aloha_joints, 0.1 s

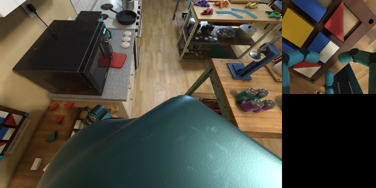R joints 1 -6 134 30 -99 142, 357 50 60, 0 0 -100, -64 -77 0, 40, tips 0 -28 137, 24 14 137, -24 14 137. Torso joints 726. Base. Head -46 62. Camera 77 -46 742, 32 -33 -89, -72 -69 0
[0.018, -0.097, 2.333, 0.530, -1.726, 2.471, 0.27, 0.000, -0.028, 0.137, 0.024, 0.014, 0.137, -0.024, 0.014, 0.137, 0.726, 0.000, 0.000, 0.000, -0.805, 1.089]

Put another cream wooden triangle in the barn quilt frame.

[0.019, -0.107, 2.348, 0.531, -1.727, 2.471, 0.27, 0.000, -0.028, 0.137, 0.023, 0.013, 0.137, -0.024, 0.014, 0.137, 0.726, 0.030, 0.000, 0.017, -0.805, 1.089]
